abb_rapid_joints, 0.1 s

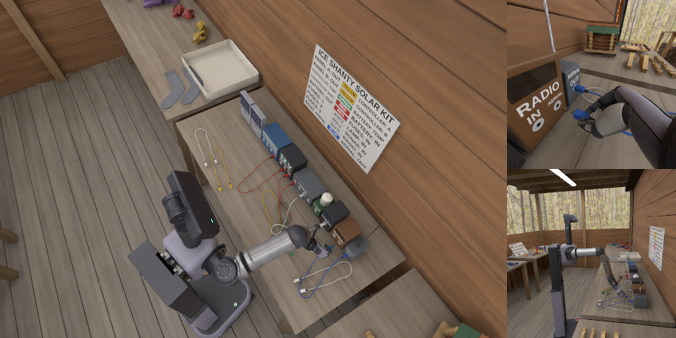R joints 104 21 6 90 55 55 38, 537 -365 849, 67 -19 -72, -27 -96 0, 3, tips 14 28 104, 13 49 105, 5 38 53, -8 36 46. Torso joints 834. Base. Camera -48 -391 2340, 37 35 -86, 70 -71 1
MoveAbsJ [103.7,20.7,6.1,90.2,54.6,54.9,37.9], vmax, fine, tool0;
g_MoveTo 3.1;
Set_thumb [13.8,28.1,103.7];
Set_index [13.1,49.5,105.3];
Set_middle [5.2,38.1,52.7];
Set_ring [-8.3,36.1,46.4];
Set_torso [834.1];
Set_base [0.0,0.0,0.0];

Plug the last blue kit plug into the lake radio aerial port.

MoveAbsJ [103.5,20.7,6.2,89.5,55.5,54.7,37.3], vmax, fine, tool0;
g_MoveTo 0.0;
Set_thumb [15.2,39.3,99.8];
Set_index [14.7,37.6,101.0];
Set_middle [5.2,38.2,52.6];
Set_ring [-8.3,35.8,46.7];
Set_base [0.0,-0.2,0.0];
